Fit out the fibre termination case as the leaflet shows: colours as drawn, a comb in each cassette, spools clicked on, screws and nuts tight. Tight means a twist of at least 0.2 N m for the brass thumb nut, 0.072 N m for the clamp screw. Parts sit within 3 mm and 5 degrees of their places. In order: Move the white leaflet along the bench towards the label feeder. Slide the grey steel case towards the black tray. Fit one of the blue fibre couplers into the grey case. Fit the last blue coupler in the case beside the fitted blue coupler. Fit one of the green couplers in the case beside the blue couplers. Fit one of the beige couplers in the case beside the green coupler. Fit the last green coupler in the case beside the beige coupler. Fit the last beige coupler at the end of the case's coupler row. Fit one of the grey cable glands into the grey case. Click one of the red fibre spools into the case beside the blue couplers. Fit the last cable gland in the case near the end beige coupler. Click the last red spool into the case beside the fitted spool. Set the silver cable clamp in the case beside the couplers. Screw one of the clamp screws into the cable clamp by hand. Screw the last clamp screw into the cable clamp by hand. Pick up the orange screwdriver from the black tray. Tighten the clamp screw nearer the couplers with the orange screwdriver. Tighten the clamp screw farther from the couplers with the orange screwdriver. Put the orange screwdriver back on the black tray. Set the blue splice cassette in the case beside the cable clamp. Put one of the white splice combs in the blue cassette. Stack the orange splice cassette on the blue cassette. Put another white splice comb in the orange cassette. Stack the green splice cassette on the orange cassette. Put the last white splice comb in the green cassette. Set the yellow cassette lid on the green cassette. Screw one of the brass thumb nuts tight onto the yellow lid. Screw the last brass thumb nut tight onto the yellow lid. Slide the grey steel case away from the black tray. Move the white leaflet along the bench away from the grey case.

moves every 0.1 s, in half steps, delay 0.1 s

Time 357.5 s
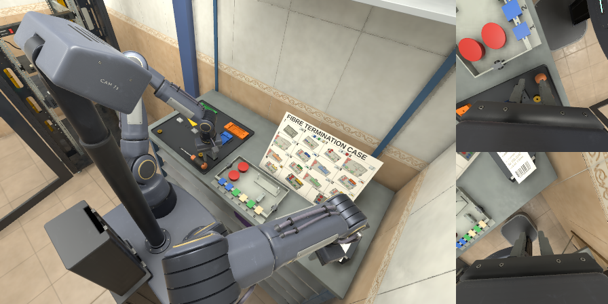C549 R561662302500600500528500404026e492583270 L482702418501600500406500467030e423594426

L444500535500462500500
L443500533500462500500
L444500535501462501500
L449504530501466501500
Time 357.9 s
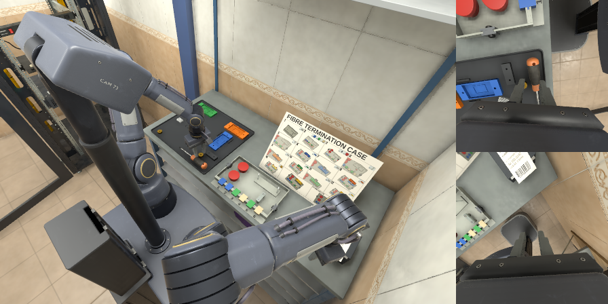C549 R561662302500600500528500404026e492583270 L470702426501600500419501441030e413590420

L456510526500470500500
L470522518500480500500
L484530510500490500500
L493522504
